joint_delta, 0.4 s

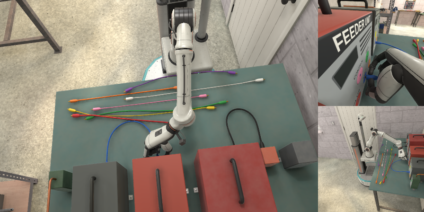R joints 9 21 98 -70 51 122, 734 -232 839, 53 -6 -85, -11 -99 0, 1, tips 21 48 155, 32 78 157, 9 65 89, -14 61 79, -31 59 72. Torso joints 310. Base. Camera 963 -172 2021, -40 -1 -92, 13 99 -7

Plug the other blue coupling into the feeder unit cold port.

R496511483502504493499t506517492i497483490m500500500r500500500l501500500 B500500500
